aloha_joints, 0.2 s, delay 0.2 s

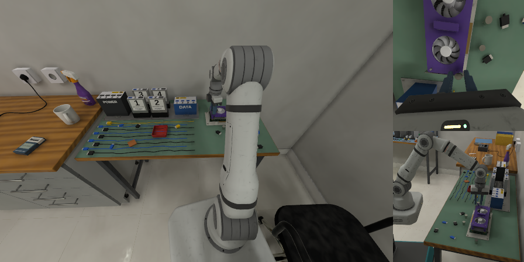R joints 13 27 93 0 60 -102, 601 -124 96, 0 0 -100, -100 1 0, 26. Torso joints 408. Camera 1 131 590, 67 -17 -72, -24 -97 0
[0.225, 0.467, 1.620, -0.001, 1.051, -1.783, 0.24, 0.408]

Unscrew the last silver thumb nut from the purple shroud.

[0.227, 0.467, 1.619, 0.006, 1.052, -0.917, 0.24, 0.408]
